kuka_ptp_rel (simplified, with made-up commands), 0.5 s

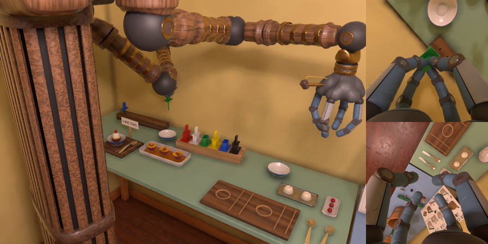R joints -19 82 87 111 -83 -96 -96, 554 -548 471, 0 0 -100, 100 9 0, 55, tips 0 -37 179, 27 0 179, 0 37 179, -27 0 179. L joints -28 46 79 98 -40 -95 -36, 669 475 261, 16 6 -99, -91 -38 -17, 17, tips 0 17 178, 12 -1 178, 1 -20 178, -12 -1 179. Torso joints 587. Base. Camera -351 -918 898, 57 70 -43, 78 -63 1

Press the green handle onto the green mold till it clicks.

R: PTP_REL {A1 0.00, A2 -0.04, A3 0.04, A4 -0.02, A5 0.05, A6 0.03, A7 0.01}
R: GRIP(55.2)
L: PTP_REL {A1 -13.84, A2 1.18, A3 1.71, A4 5.60, A5 -3.63, A6 -1.78, A7 8.90}
L: GRIP(2.0)
L: SET_thumb({thumb_x 0.0, thumb_y -0.1, thumb_z -1.1})
